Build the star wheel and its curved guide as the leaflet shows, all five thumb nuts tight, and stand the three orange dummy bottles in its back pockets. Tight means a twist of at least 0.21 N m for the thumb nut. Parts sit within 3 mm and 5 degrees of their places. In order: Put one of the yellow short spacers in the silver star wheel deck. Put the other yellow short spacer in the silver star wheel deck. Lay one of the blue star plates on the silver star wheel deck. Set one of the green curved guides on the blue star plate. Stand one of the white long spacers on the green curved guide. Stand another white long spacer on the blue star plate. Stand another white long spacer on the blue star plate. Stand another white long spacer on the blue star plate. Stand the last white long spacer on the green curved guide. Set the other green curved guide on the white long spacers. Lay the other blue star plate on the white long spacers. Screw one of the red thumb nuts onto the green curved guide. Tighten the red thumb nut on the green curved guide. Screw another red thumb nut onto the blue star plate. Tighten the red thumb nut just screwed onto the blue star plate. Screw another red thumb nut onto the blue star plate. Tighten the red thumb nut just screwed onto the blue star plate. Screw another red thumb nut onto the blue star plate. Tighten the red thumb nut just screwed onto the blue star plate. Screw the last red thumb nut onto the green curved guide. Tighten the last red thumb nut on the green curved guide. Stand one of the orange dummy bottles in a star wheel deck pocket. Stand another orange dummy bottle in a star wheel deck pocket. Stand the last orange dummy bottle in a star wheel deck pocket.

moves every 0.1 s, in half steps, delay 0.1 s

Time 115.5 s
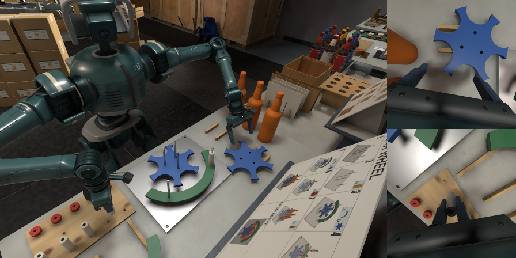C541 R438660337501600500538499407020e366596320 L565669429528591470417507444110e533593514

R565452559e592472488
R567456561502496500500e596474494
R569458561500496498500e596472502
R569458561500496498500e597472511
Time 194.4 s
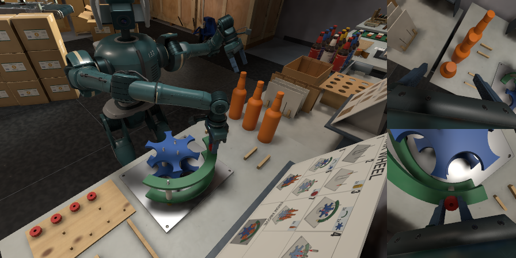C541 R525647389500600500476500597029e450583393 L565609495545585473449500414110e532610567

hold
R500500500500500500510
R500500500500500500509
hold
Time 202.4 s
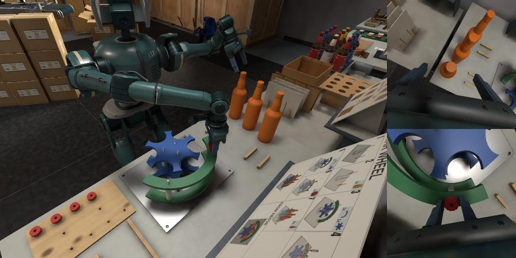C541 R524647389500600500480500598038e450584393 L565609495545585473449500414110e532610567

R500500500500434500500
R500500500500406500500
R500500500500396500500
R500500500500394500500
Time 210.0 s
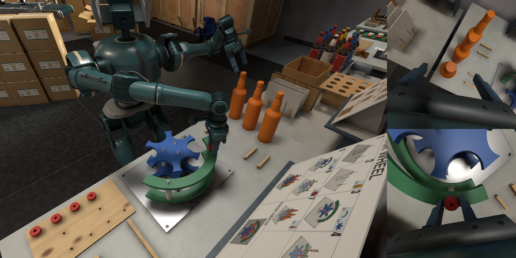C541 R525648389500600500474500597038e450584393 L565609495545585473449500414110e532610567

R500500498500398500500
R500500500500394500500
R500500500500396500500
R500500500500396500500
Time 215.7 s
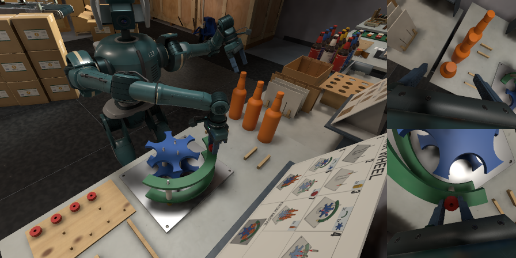C541 R524648389500600500468500595030e450584393 L565609495545585473449500414110e532610567

hold
hold
hold
R500496500
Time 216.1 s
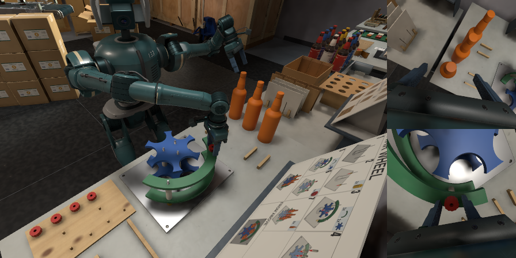C541 R524648389500600500469500595048e450584393 L565609495545585473449500414110e532610567

R496472497500494500500
R486448496500484500500
R453450486500456500500
R420468476500428500500
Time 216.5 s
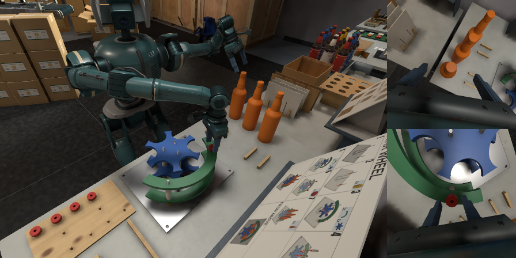C541 R522641389500600500460500592048e448581392 L565609495545585473449500414110e532610567

R405484468500414500500
R403490469500410500500
R403496471502410502500
R401498471502410502500
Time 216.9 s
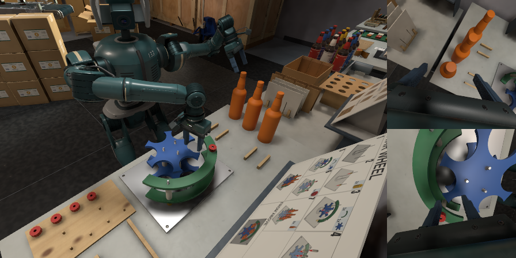C541 R502637382501600499414501550048e430574378 L565609495545585473449500414110e532610567

R401502469500410502500
R401502469500412500500
R403504469500412500500
R403506469500412502500
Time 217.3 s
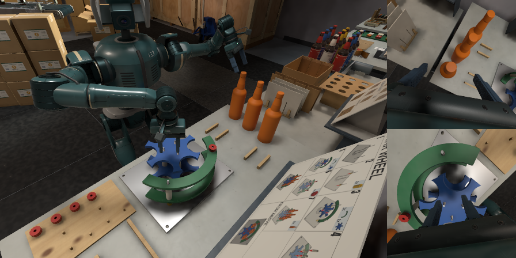C541 R484637377501600499400501494048e409575368 L565609495545585473449500414110e532610567

R403510469500412502500
R403512471502412502500
R403514471502410502500
R405516469500410502500
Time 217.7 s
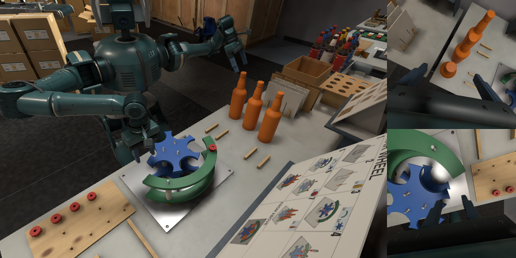C541 R460639369500600500430500428048e387579364 L565609495545585473449500414110e532610567

R405520469500412500500e406524512
R405522471500412500500e405522520
R407526472500412502500
R407530472500410502500
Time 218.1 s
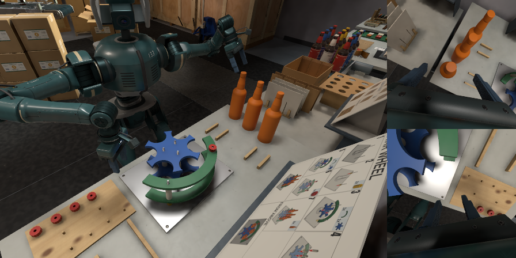C541 R439644363501600499489500401048e366585367 L565609495545585473449500414110e532611567

R411538470500410502500
R415546473500412500500
R422556476500412500500
R430566479500412502500
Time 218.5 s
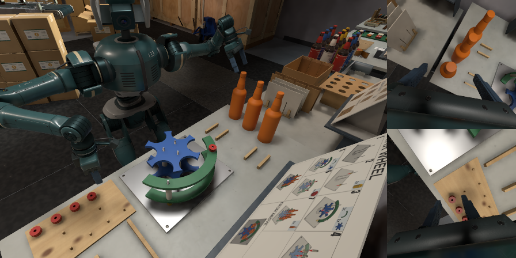C541 R422651358501600500545499411048e349592374 L565609495545585473449500414110e532611567

R450576483500414502500
R469576490500424500500
R484548496500454500500
R494516499
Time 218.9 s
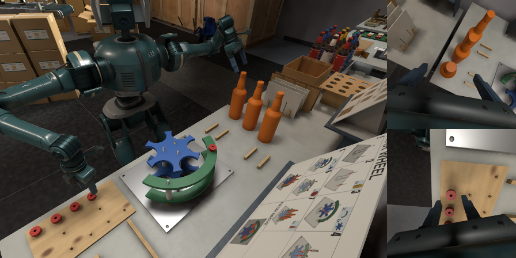C541 R411667354501600500588499453048e341598379 L565609495545585473449500414110e532611567

hold
R502500500500500500500
R502502500
R500518498
R500534498e507498493
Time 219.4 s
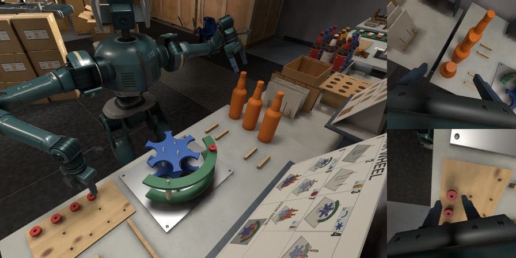C541 R410669354500600500592500460048e341598379 L565609495545585473449500414110e532611567

R502540500e509500491
R500540500e509502491
R500534500
R500522500
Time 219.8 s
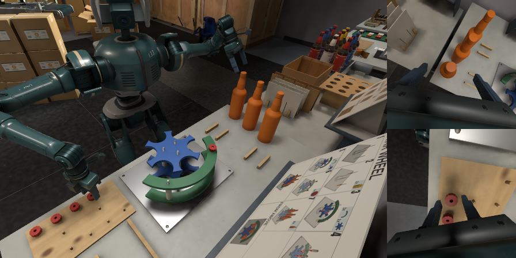C541 R410677354500600500592500460048e343598377 L565609495545585473449500414110e532610567

R500512500
hold
hold
hold
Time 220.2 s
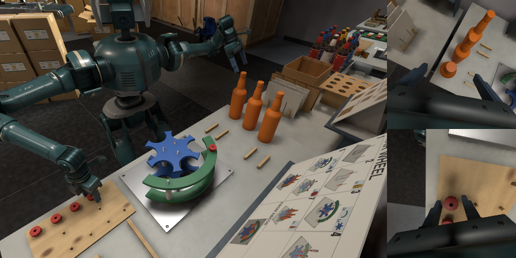C541 R411680354500600500592500460048e344599377 L565609495545585473449500414110e532610567

R500498500500500500460
R500498500500500500460
R500500500500500500460
R500500500500500500465
hold
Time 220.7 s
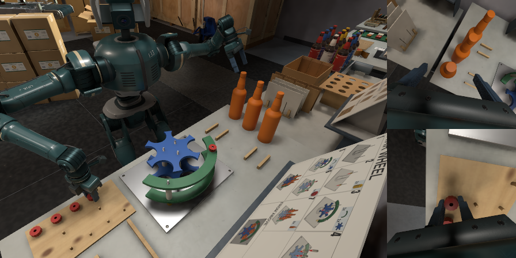C541 R411680354500600500592500460031e344599377 L565609495545585473449500414110e532610567

hold
R502486500500496500500
R506460503500492500500
R523440509500480500500
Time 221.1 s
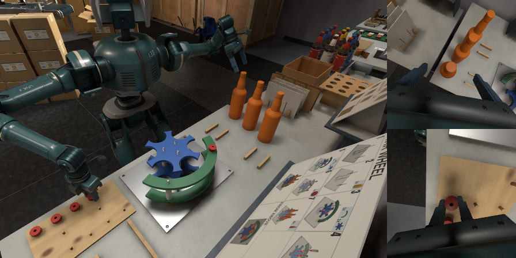C541 R411680354500600500592500460029e344599377 L565609495545585473449500414110e532610567

R548434518500464500500
R569436525500450502500
R579440528500446502500e559470465
R581442531500446500500
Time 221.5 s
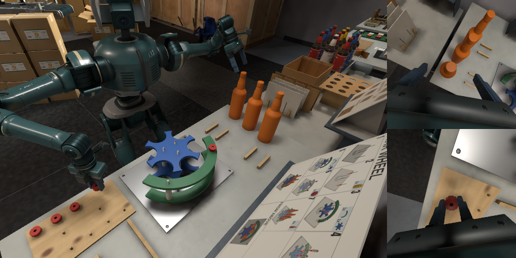C541 R418668356500600500598499479029e348596374 L565609495545585473449500414110e532610567

R581444531502446500500
R583448531502446500500
R585450531500446500500
R585450531500446498500
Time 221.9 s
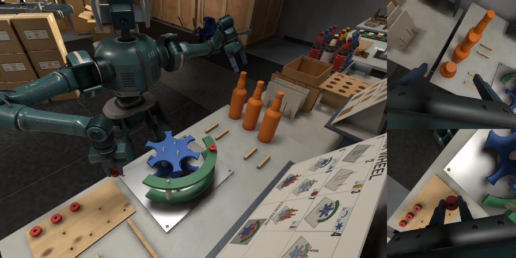C541 R435655363500600500598500520029e363589367 L565609495545585473449500414110e532610567

R586452533500446498500
R586454533500446500500e588468491
R589456532500446500500e591468498
R589460532500446500500
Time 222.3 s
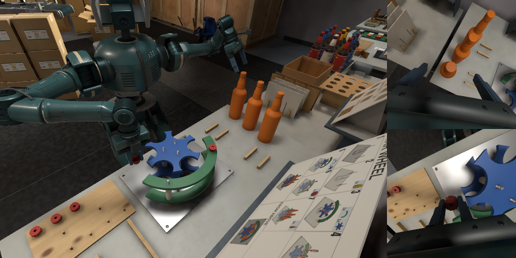C541 R456643371500600500579500561029e382583364 L565609495545585473449500414110e532610567

R588464534500448500500
R592470534500448498500
R594480534500446498500
R584500533500448500500
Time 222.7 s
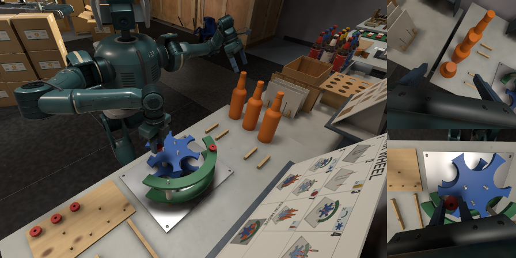C541 R473636377500600500553501585029e402579365 L565609495545585473449500414110e532610567

R567528527500452500500
R542536516500466498500
R518522504500484498500
R502504500
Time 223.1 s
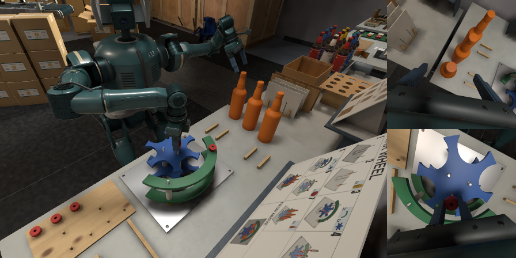C541 R490638384499600500518500598029e417582369 L565609495545585473449500414110e532610567

hold
hold
R500510500
R500520500e502502500
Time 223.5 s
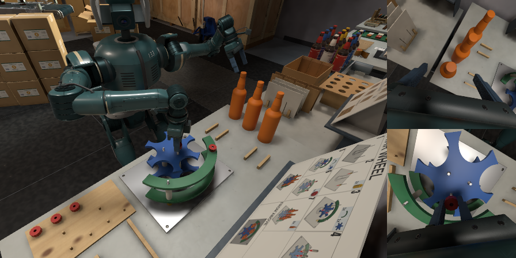C541 R491639384500600500515500599029e417583369 L565609495545585473449500414110e532610567

R498520500
R500512500
R500514498
R500516498
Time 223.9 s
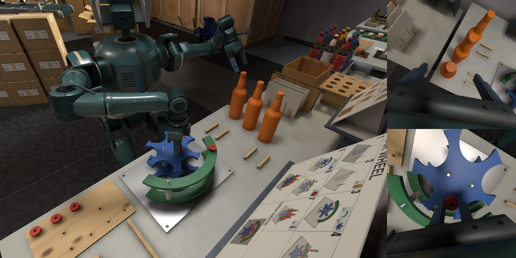C541 R491643384500600500515500599029e417584369 L565609495545585473449500414110e532611567

R500516500
R500512500
R500508500
hold
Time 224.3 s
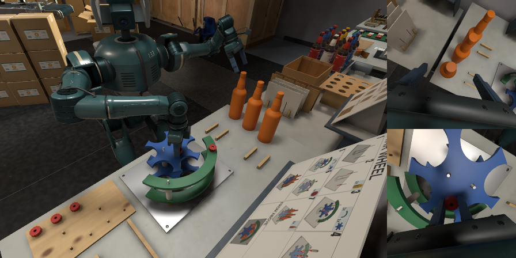C541 R491646384500600500515500599029e417585368 L565609495545585473449500414110e532611567

hold
R500504498500544500500
R500504498500590500500
R500504498500610500500
R500504500500610500500e505484505
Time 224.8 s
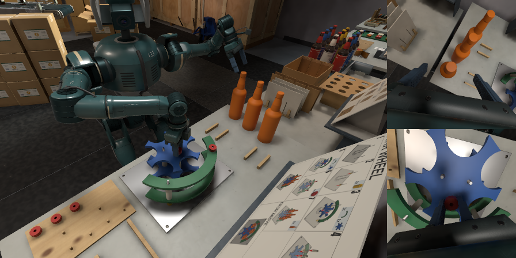C541 R491646384500600500545500589029e417585368 L565609495545585473449500414110e532611567

R500504500498612500500
R500504498500612500500
R500504498500610500500
R500504498500610502500
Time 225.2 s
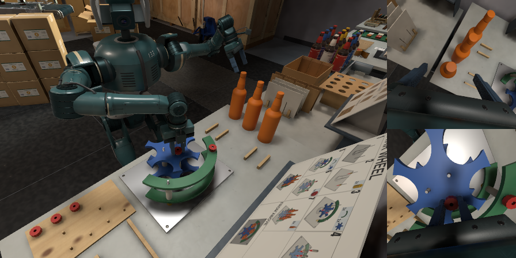C541 R491646384500600500596500528029e417582369 L565609495545585473449500414110e532610567

R500504498500612502500
R500504498500612500500e503484504
R500504500500612500500
R500504500500610502500
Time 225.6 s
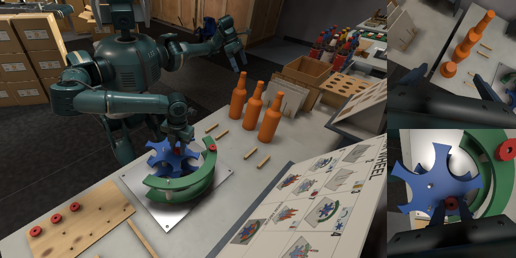C541 R491646384500600500586500450029e418580370 L565609495545585473449500414110e532610567

R500504500500610502500
R500504500500612502500
R500504500500612502500e505480509
R500504500500610502500
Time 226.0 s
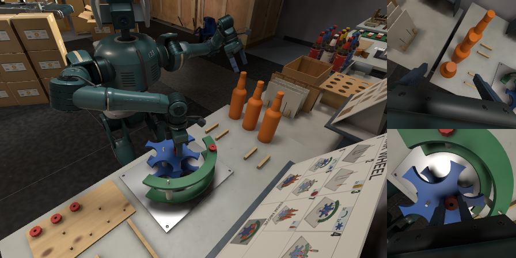C541 R491646384500600500522500403029e418577371 L565609495545585473449500414110e532610567

R500504500500610502500
R500504500500610500500
R500504500500610502500
R500504500500612502500e508478513
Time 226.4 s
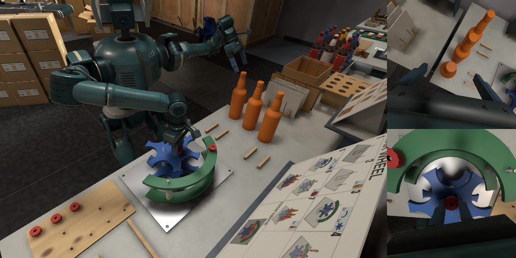C541 R491646384500600500454500411029e419573372 L565609495545585473449500414110e532610567

R500504500500612500500
R500504500500610500500
R500504500500610502500
R500504500500610502500
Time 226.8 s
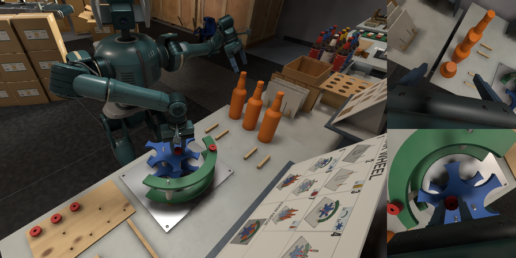C541 R491646384500600500404500473029e420568375 L565609495545585473449500414110e532610567

R500504500500612500500
R500504500500612502500e512474520
R500504500500610502500
R500504500500602502500
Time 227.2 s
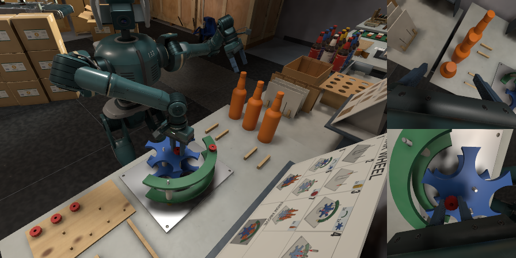C541 R491646384500600500415500552029e421564378 L565609495545585473449500414110e532610567

R500504500500566502500
hold
hold
hold
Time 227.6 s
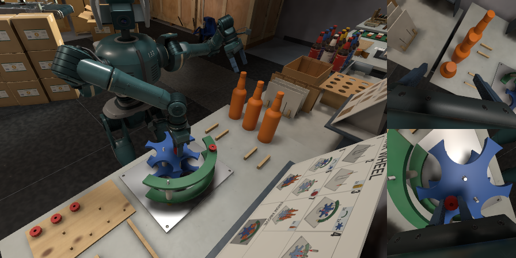C541 R491646384500600500458500591029e422560380 L565609495545585473449500414110e532610567

R500504498500502502510
R500504498500502502509
R500504500500500500500
hold
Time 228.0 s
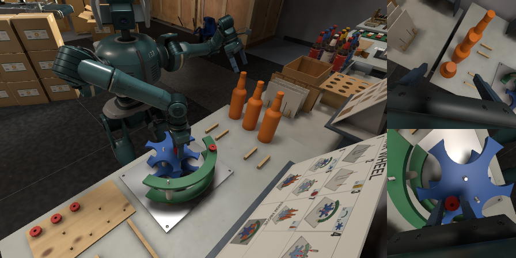C541 R491647383500600500459500591038e423561380 L565609495545585473449500414110e532610567

R500498500500476500500
R500498500500434500500
R500500500500406500500
R500502500500396500500
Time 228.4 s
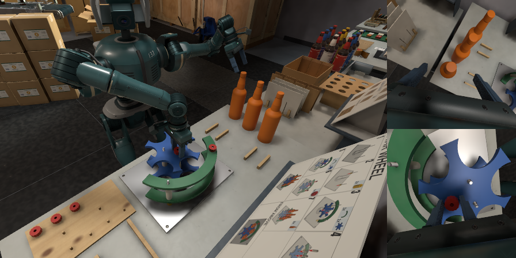C541 R491647384500600500432500574038e422562379 L565609495545585473449500414110e532610567

R500500500500394500500
R500500500500394500500
R500500500500396500500
R500500500500396500500
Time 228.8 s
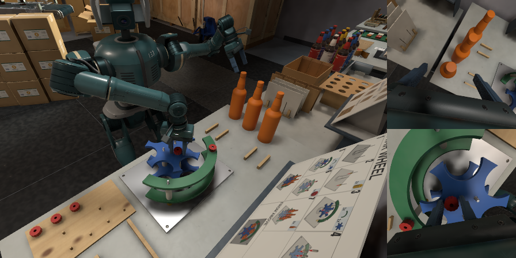C541 R491647384500600500400500504038e420567375 L565609495545585473449500414110e532610567

R500500500500394500500e497516492
R500500500500394500500
R500500500500394500500
R500500500502394500500
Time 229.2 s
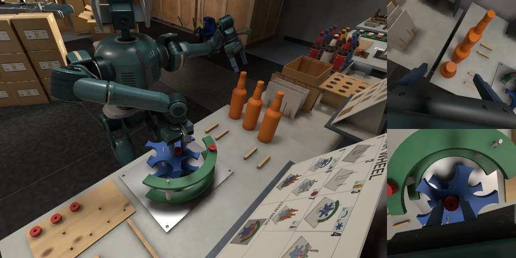C541 R491647384500600499420500440038e419571373 L565609495545585473449500414110e532610567

R500502500502396500500
R502500500500396500500e499512496
R500500500500394500500
R500500500500394500500
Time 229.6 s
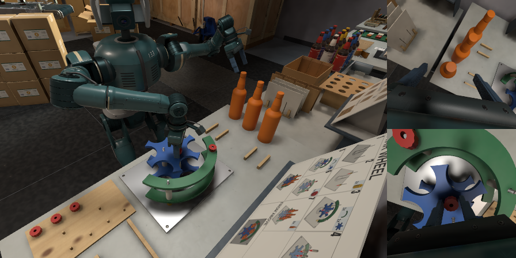C541 R491647384500600500495500400038e419575371 L565609495545585473449500414110e532610567

R500500500500394500500
R500500500500396500500
R500500500500396500500e499510496
R500502500500394500500
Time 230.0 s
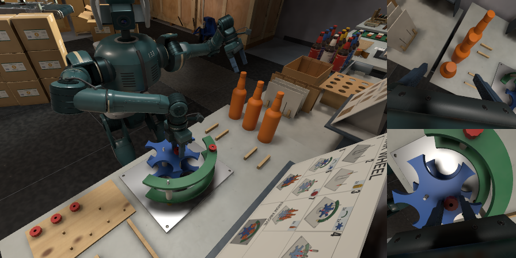C541 R491647383500600499560500420038e418579370 L565609495545585473449500414110e532611567

R500500500502394500500
R500500500502396500500
R500500500500396500500
R500500500500394500500e502504500
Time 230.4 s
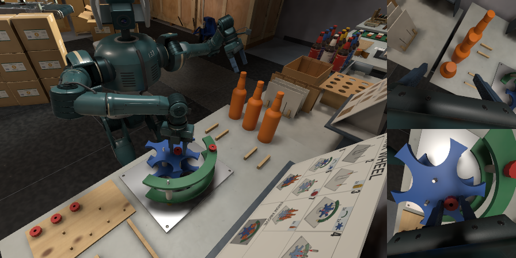C541 R491647384500600500599500486038e418582369 L565609495545585473449500414110e532610567

R500500500500394500500
R500500500500394500500
R500500500500394500500
R500500500500396500500
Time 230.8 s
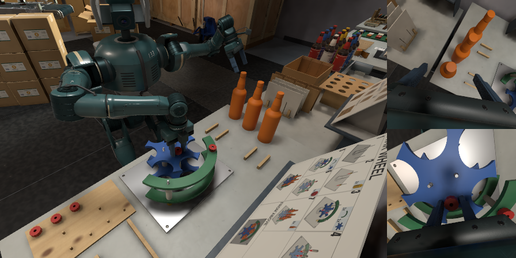C541 R491647384500600500574500568038e417584369 L565609495545585473449500414110e532611567

R500500500500418500500
R500502500500460500500
R500500500500490500500
hold
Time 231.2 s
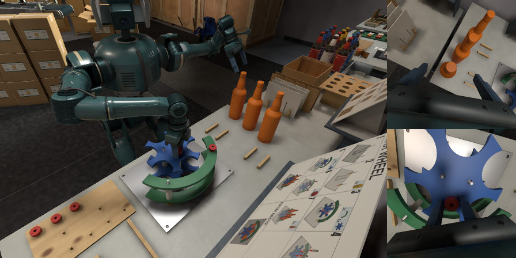C541 R491647384500600500535500594038e417586368 L565609495545585473449500414110e532610567

hold
R500500500500500500462
hold
hold
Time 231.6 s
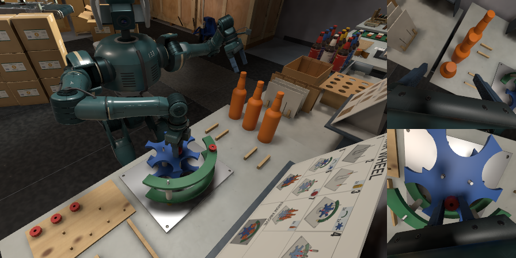C541 R491647384500600500535500594029e417586368 L565609495545585473449500414110e532610567

hold
R500500500500524500500
R500500500500566500500e502490502
R500500500500596500500
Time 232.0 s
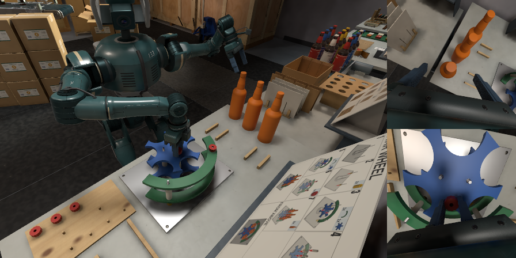C541 R491647384500600500547500588029e417586368 L565609495545585473449500414110e532610567

R500500500500604500500
R500500500500604500500
R500500500500606500500e503484504
R500500500500606500500
